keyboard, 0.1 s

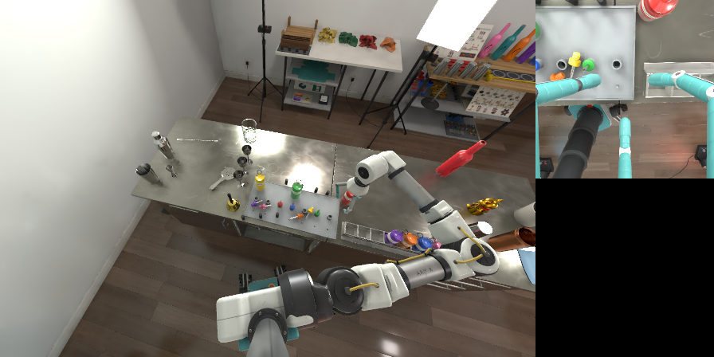R 362 905 388, 1 100 -1, 70 -1 -71, 67, tips 0 -40 199, 35 20 199, -34 20 199. Base. Camera 1144, -1 87 50, 100 1 0

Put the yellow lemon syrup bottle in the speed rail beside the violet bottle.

> a21 w11
